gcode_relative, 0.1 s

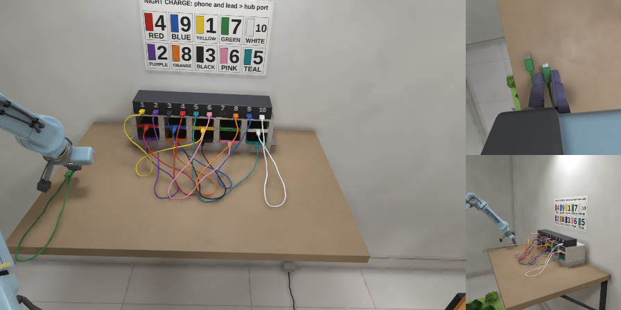R 541 415 53, 47 21 -86, 41 -91 0, 11. Camera 15 -242 609, 78 27 -56, 36 -93 5

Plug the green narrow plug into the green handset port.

G91 G1 X-1.8 Y-18.2 Z13.1 A-0.1 B0.0 C-0.2 S0.0
